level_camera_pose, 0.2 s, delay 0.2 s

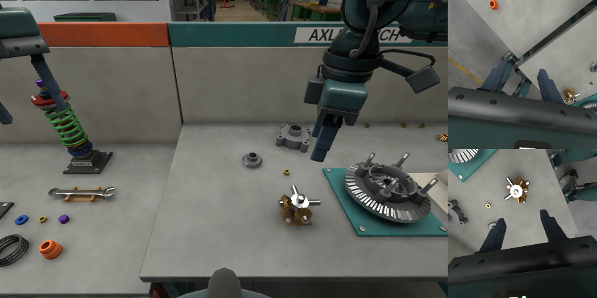R 172 220 283, 1 100 0, -35 0 -94, 62. L -290 143 270, 0 100 0, 79 0 61, 58. Base. Camera 475, 0 64 77, 100 0 0
R543555321501600500465500406062 L428536317500600500579500561058 B500500500

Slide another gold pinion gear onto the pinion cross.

B499480465
